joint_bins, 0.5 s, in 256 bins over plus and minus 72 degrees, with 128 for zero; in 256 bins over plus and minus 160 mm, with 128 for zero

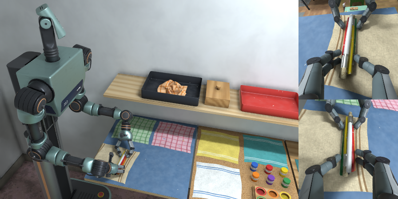R joints -14 -5 102 38 -82 -9, 364 -56 800, 11 67 -73, 99 0 16, 34, tips 0 -26 145, 12 25 146, -12 25 146. L joints -13 -6 101 37 -82 -8, 368 53 799, 12 -67 -74, -99 -1 -16, 30, tips 0 22 144, 12 -24 146, -12 -25 146. Torso joints 781. Base. Camera 759 -1010 1975, -19 80 -56, 97 24 2

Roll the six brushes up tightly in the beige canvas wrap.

127 128 129 128 129 127 29 128 131 127 128 124 127 128 125 127 128 128 128 128 129 127 24 128 127 128 128 129 128 128 129 128 128 128 128 128
